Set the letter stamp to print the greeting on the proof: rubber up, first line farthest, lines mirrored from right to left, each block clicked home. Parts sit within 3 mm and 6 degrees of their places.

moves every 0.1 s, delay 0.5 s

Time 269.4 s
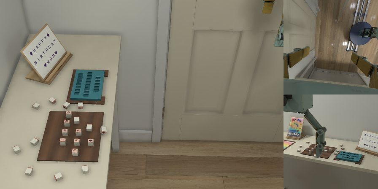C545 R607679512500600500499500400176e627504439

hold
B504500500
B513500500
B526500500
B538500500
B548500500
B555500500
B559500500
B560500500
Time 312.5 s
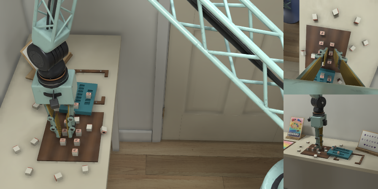C545 R436749461500600500400500501025e478558432

R501487502
R504481509
R507480518
R512486531
R516495543
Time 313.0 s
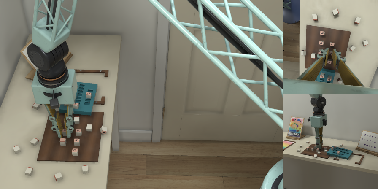C545 R436749461500600500400500501017e479558432

R518501548
R518501548
R518499548
R517500548
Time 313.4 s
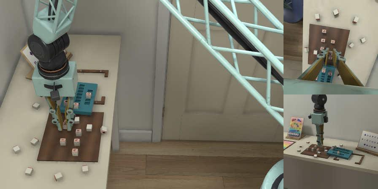C545 R437741466500600500400500501017e485552435

R518501548
R518501548
R518501548
R517501545
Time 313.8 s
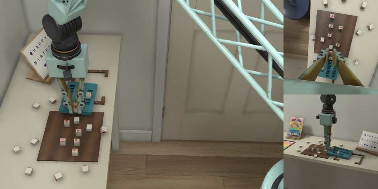C545 R445740486500600498400500501017e493555448

R512502532
R507505517
R502508506
R500510501
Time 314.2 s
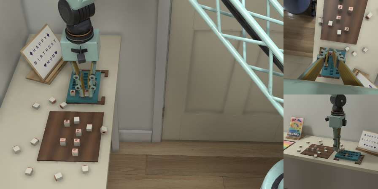C545 R453740506500600499400500501017e500560459

R499513499
R499515499
R499515499
R499515500
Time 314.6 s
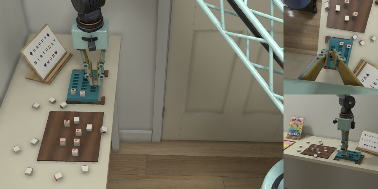C545 R457741518500600499400500501017e504562464

hold
R500500500
hold
hold
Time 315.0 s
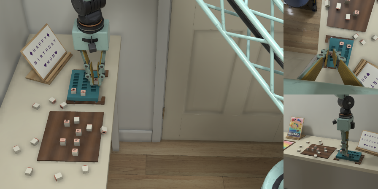C545 R458742518500600501400500501017e503564465

hold
hold
R498504497500498500500
R498508495500496500500
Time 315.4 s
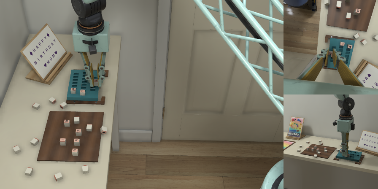C545 R458744519500600500400500501017e503564465

R498509495
R499510496499498500500
R500511498
R499512498
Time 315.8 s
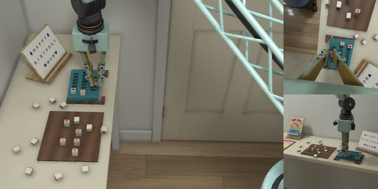C545 R458743519500600500400500501017e503564465

R499512497
R500513496
hold
R501513497
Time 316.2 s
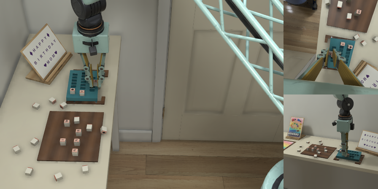C545 R457744518498600502400498498017e503563464

R500512497
R500512497498499498510
R499512497498499498505
hold
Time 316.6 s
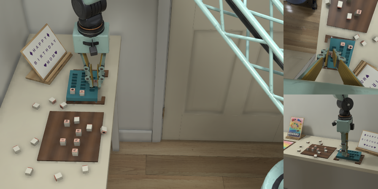C545 R457744518498600503400498497017e503563464

R501511497
hold
hold
hold
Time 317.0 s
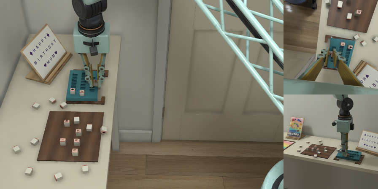C545 R457744518498600503400498497023e503563464

R502510497498500498494
hold
hold
hold
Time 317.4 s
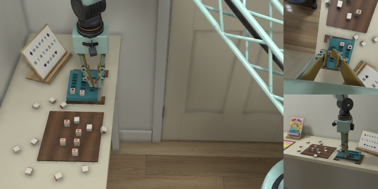C545 R456744518498600502400498497024e502564464

R502506497
R502502498498500498490
R501499501498499498490
R499498505498499499491
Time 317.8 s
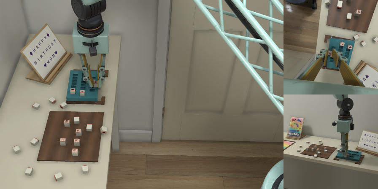C545 R457744518498600502400498497023e502564464

R499498506499500500491
R500499503500500500491
R500504500
R500509499
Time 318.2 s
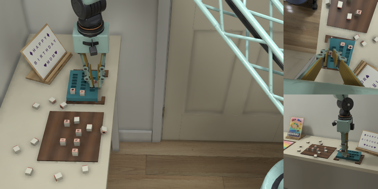C545 R457744518499600502400499497019e503563464

R500512500
R500515500
R500519500
R500523500
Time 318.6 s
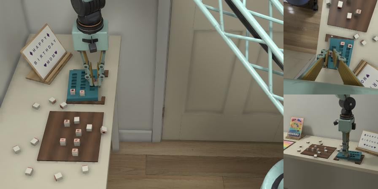C545 R457743520500600500400500497018e503564465

hold
hold
R500520501
R500516501
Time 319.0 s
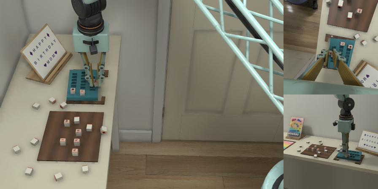C545 R457744519499600502400499497018e502565465

R500510501
R500503501
R500496501
R499489498
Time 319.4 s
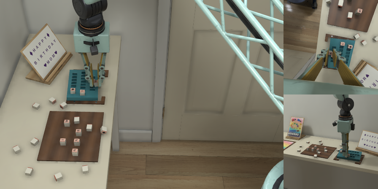C545 R457744519498600503400498497018e503564465

R498486487
R498488474
R497494462
R496498454
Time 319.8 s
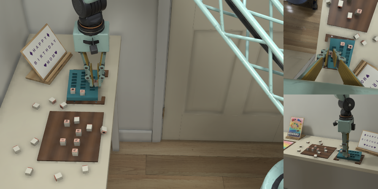C545 R457744519499600500400499497018e503564465

R495500450
R496501450
R496503453
R497507459
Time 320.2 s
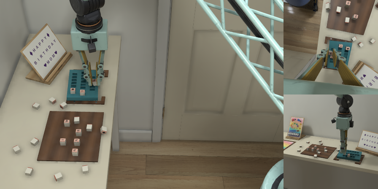C545 R456739514499600501400499497018e503559461

R498511475
R499512491
R500510501
R500506502
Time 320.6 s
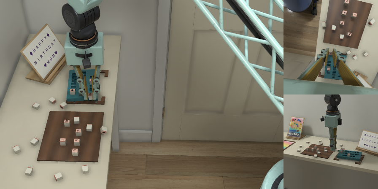C545 R454739491499600503400499497018e496551448

hold
R500500500
hold
hold
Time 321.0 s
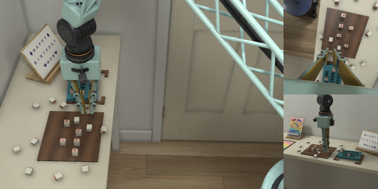C545 R453743482500600501400500496018e493554447

R500504500
R500508500
R500508500
R500504500500500500514
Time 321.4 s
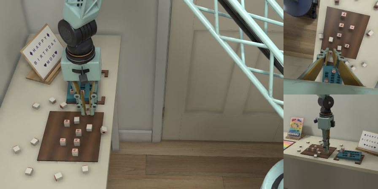C545 R454744482500600501400500497018e493554447

hold
hold
hold
hold
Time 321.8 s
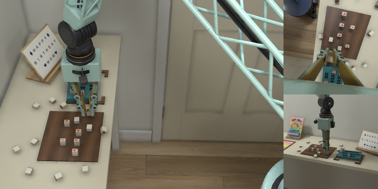C545 R453746482500600501400500497018e492556448

hold
hold
R500496500
R500490500
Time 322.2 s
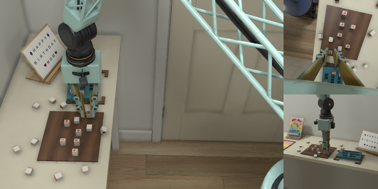C545 R453747482500600501400500497032e492556448

R500483501
R499480506500500500529
R494486523500499500500
R490495541499499500540
R487502551499499500540
